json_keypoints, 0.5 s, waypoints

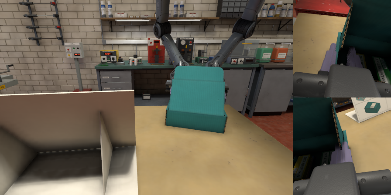R 252 -168 106, 98 -7 -20, -8 -100 -1, 2. L 265 48 105, 98 -5 -21, -5 -100 1, 26. Base. Camera 970 -147 364, -91 -19 -36, -21 98 -1
{"right": {"points": [135.0, -159.5, 130.9, 253.0, -157.4, 106.5, 251.3, -179.4, 106.3]}, "left": {"points": [147.9, 54.2, 130.0, 264.0, 25.1, 105.5, 266.3, 71.2, 104.9]}, "base": [0.0, 0.0, 0.000]}

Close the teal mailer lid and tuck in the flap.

{"right": {"points": [134.4, -158.9, 131.0, 252.3, -155.8, 105.7, 250.4, -180.0, 105.5]}, "left": {"points": [132.3, 89.4, 184.1, 236.5, 53.3, 131.5, 243.7, 98.8, 134.9]}, "base": [0.2, 0.1, 0.000]}
